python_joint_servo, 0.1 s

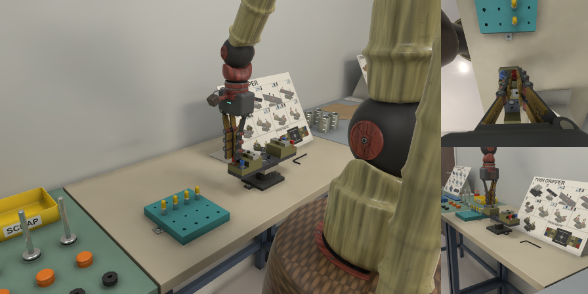R joints 28 5 36 102 0 37 72, 458 -222 127, 1 0 -100, 98 -18 1, 11. Torso joints 263. Camera -35 507 504, 55 -74 -38, -80 -60 1
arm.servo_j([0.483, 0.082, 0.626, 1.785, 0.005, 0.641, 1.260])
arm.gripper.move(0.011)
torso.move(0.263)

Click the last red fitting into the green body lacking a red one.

arm.servo_j([0.481, 0.101, 0.638, 1.779, 0.006, 0.616, 1.260])
arm.gripper.move(0.000)
